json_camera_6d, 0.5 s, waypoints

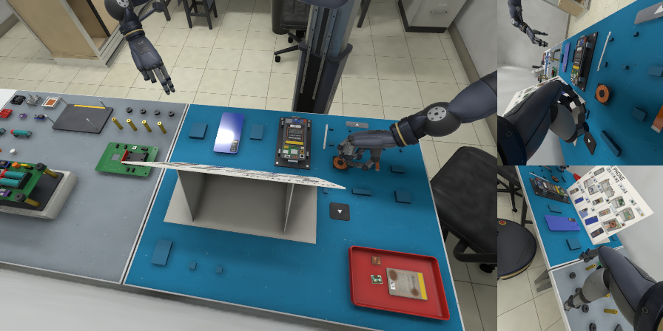R -285 -285 796, 6 50 87, 53 72 -45, 94, tips 15 -8 124, 24 101 126, 6 102 125, -10 40 66, -21 39 60. L 278 0 658, -26 79 55, 81 49 -33, 7, tips 18 -31 107, 18 -62 108, 6 -45 63, -10 -42 56, -22 -42 51. Base. Camera 649, -5 -49 -87
{"right": {"position": [-0.285, -0.285, 0.796], "rotation": [0.845, -0.486, 0.221, 0.531, 0.720, -0.447], "gripper": 0.094, "thumb": [0.015, -0.008, 0.124], "index": [0.024, 0.101, 0.126], "middle": [0.006, 0.102, 0.125], "ring": [-0.010, 0.040, 0.066], "little": [-0.021, 0.039, 0.060]}, "left": {"position": [0.278, 0.000, 0.658], "rotation": [0.528, -0.363, 0.768, 0.809, 0.490, -0.325], "gripper": 0.007, "thumb": [0.018, -0.031, 0.107], "index": [0.018, -0.062, 0.108], "middle": [0.006, -0.045, 0.063], "ring": [-0.010, -0.042, 0.056], "little": [-0.022, -0.042, 0.051]}, "base": [0.000, 0.000, 0.000]}

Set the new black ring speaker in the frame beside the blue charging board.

{"right": {"position": [-0.285, -0.285, 0.796], "rotation": [0.845, -0.486, 0.221, 0.531, 0.720, -0.447], "gripper": 0.095, "thumb": [0.015, -0.009, 0.124], "index": [0.024, 0.101, 0.126], "middle": [0.006, 0.102, 0.125], "ring": [-0.010, 0.041, 0.066], "little": [-0.021, 0.039, 0.060]}, "left": {"position": [0.223, -0.058, 0.695], "rotation": [0.508, -0.372, 0.777, 0.823, 0.474, -0.312], "gripper": 0.000, "thumb": [0.018, -0.037, 0.104], "index": [0.019, -0.056, 0.106], "middle": [0.006, -0.044, 0.063], "ring": [-0.010, -0.043, 0.056], "little": [-0.021, -0.041, 0.051]}, "base": [0.000, 0.000, 0.000]}
